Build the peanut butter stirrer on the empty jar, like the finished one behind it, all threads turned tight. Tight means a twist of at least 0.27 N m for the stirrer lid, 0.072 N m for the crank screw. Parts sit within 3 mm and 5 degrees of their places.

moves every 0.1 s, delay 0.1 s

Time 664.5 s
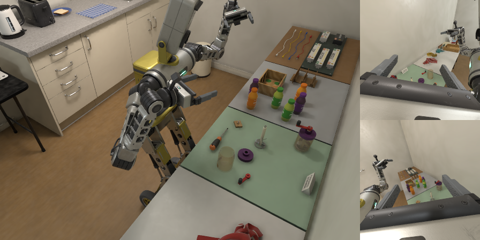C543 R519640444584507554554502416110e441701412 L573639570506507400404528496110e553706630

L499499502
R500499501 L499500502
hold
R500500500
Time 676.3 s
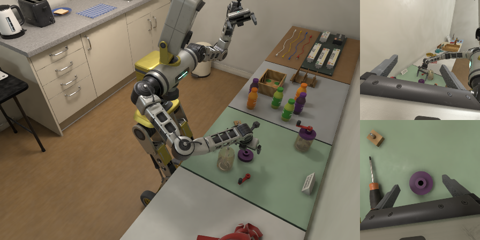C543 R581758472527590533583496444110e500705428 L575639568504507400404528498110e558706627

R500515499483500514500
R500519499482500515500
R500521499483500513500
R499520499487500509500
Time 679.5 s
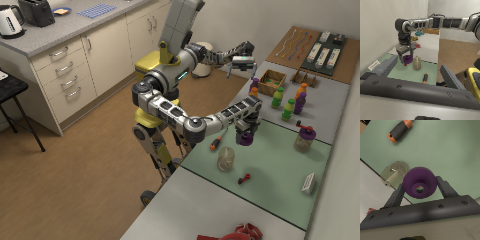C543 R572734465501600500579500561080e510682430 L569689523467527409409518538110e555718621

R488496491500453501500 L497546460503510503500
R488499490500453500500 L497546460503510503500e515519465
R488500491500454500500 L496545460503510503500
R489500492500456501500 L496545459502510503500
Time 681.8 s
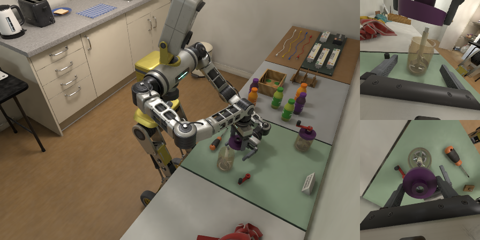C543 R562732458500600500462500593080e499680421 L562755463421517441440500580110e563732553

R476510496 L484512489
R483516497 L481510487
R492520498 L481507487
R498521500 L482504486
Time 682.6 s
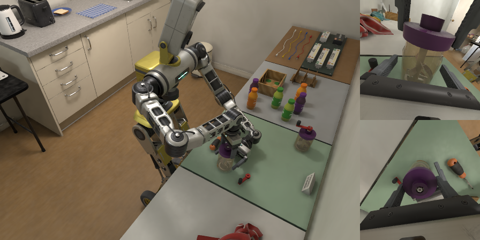C543 R552745456500600500462500593080e492687416 L548761454421517441440500580110e557734547

R500505500
hold
hold
L501501500500500500460
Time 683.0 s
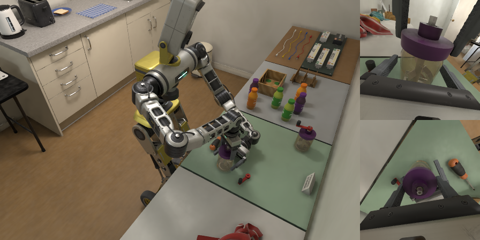C543 R552746456500600500462500593080e492687416 L547761453421517441440500580110e557735547

L501501500500500500460
L500500500500500500460
L499499500500500500490
L499499500500500500490
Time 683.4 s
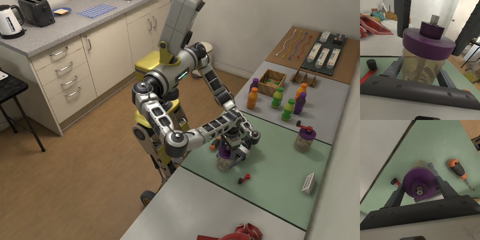C543 R552746456500600500462500592080e492687416 L548761453421517441440500580079e557734547

R501503499500500500500 L499499500500501500490
hold
hold
L499499500500500500500
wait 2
R501503499500524500500
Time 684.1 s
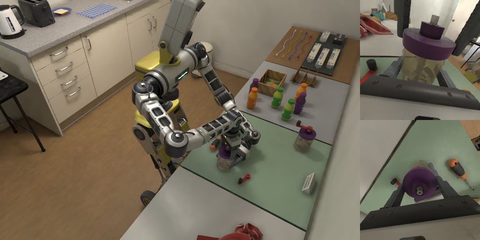C543 R552746456500600500462500592080e492687416 L548761453421517441440500580079e557734546

R501504498500549500500
R500504498500557500500
R500504498500558500500
R500504498500558500500
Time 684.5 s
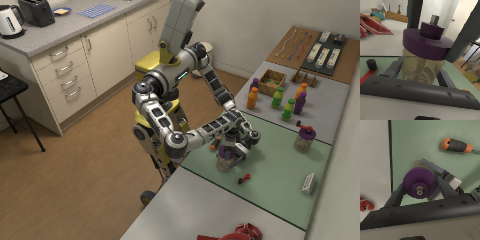C543 R552746456500600500528500596080e491689416 L548761453421518441440500580079e557734546

R500504498500558500500
R500504498500558500500
R499504498500559500500
R499504498500559500500
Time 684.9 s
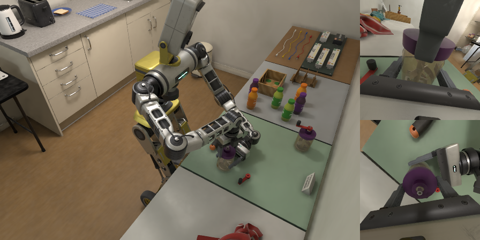C543 R552747456500600500592500540080e491691417 L548761453421518441440500580079e557734547

R499504498499558500500
R499504499499558500500
R499504499500558500500
R499504499500558500500
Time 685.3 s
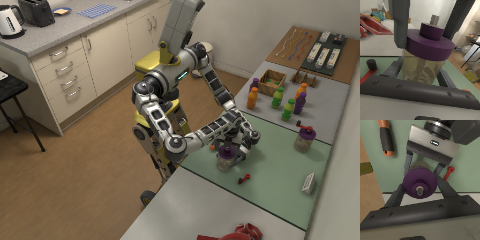C543 R551747456500600500589500455080e490694417 L548761453421518441440500580079e557735547

R499504499499559500500
R499504499499559500500
R499504500500558500500
R499504500500558500500
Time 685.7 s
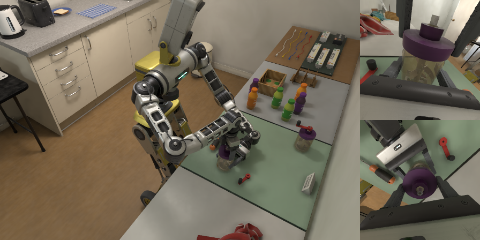C543 R551747456500600500511500401080e490698418 L547761453421518441440501580079e557735547

R500504500500558500500
R500504500500558501500
R500504500500558501500
R500504500500558500500
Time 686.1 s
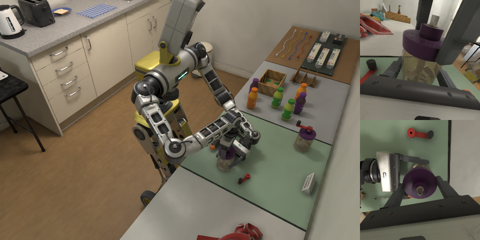C543 R551747456500600500439500420080e490701419 L547761453421518441440500580079e557735547

R501504500500558500500
R501504500500558500500
R501504499500558500500e500505502
R501504499500558500500e500500500
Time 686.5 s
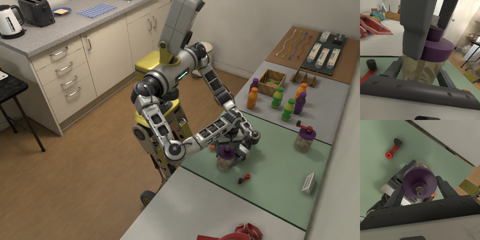C543 R552747456500600500400500495080e490705421 L547761453421518441440501580079e557734547

R501504499500555500500
R501504499500534500500
R501503499500512500500
hold
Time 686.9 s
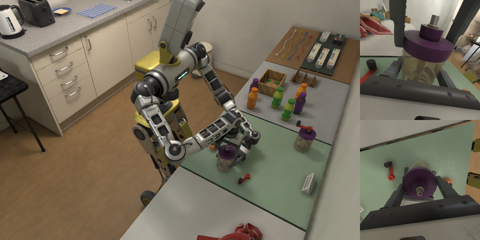C543 R552747456500600500416500554080e490705421 L547761453421518441440500580079e557734547

hold
R501504499500501500514
hold
hold
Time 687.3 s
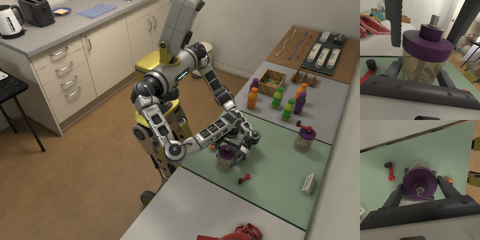C543 R552748456500600500417500555094e490705421 L547761453421517441440500580079e557734546

hold
R500499501500496500500
R499499500500475500500
R499499500500453500500
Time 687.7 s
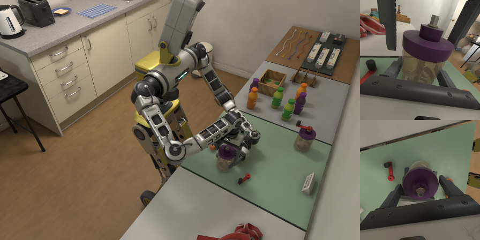C543 R552748456500600500409500541094e490705421 L547761453421518441440500580079e557735547

R499499500500444500500 L500500500
R499499501500442500500
R499499500500442500500
R499500499500442500500
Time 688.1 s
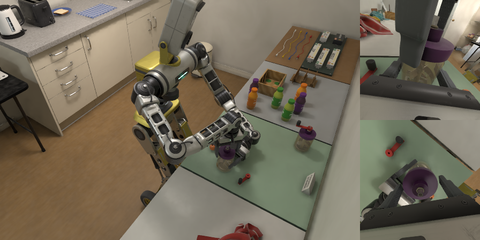C543 R551748456500600500410500457094e490701419 L547761453421518441440500580079e557735547

R499500499501442500500
R499500500500441500500
R500499500500441500500
R500500500500442500500
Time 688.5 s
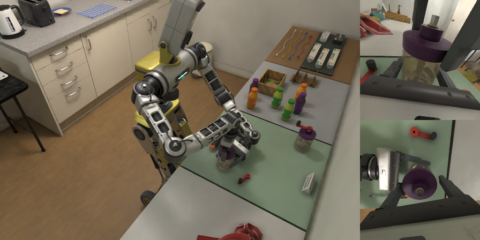C543 R551748456500600500467500406094e490698418 L547761453421518441440500580079e557735547

R500500499500442500500
R500500499500442500500
R500499499500442500500
R500500499500442500500
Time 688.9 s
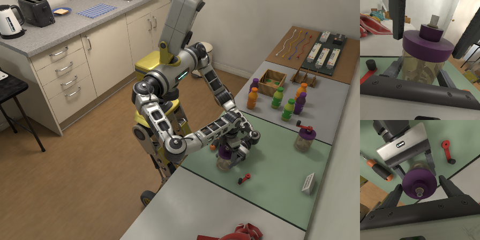C543 R551748455500600500552500415094e490695417 L547761453421518441440500580079e557735547

R501500499500442500500
R501500499500442500500
R501500500500442500500
R501500500500446501460
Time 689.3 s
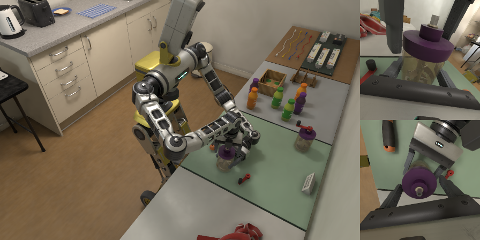C543 R551748455500600500599500487094e490692417 L547761453421518441440500580079e557735547

R501499500500466501460
R500500500500488500460
hold
hold
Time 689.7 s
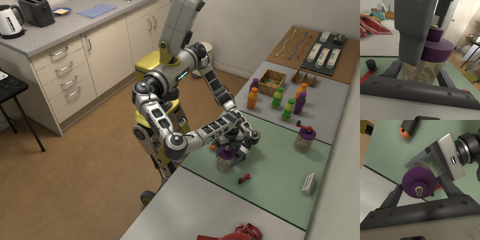C543 R552748455500600500596500529094e491691416 L547761453421518441440500580079e557735547

hold
R500500500500500500490
R500500500500500500490
R500500500500504500490
R499501500500525500500
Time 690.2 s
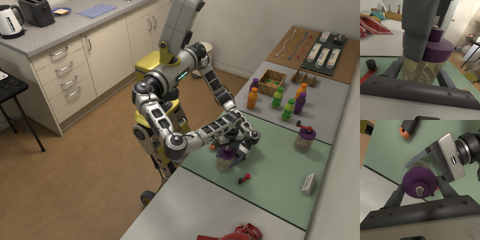C543 R552748455500600500596500528080e491691416 L547761453421518441440500580079e557735547

R499501500500547500500
R499501500500557500500
R500501500500558500500
R500501501500558500500
